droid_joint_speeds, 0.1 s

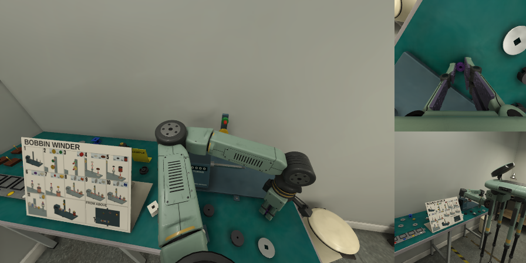R joints -28 100 88 131 81 85 31, 509 -222 20, 0 0 -100, -72 69 0, 17. Torso joints 609. Base. Camera 243 12 555, 80 11 -58, 14 -99 0

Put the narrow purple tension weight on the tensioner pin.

[-0.01, 0.05, -0.11, -0.01, -0.11, 0.05, 0.02, 0.92, 0.001, 0.000, 0.000, 0.00]
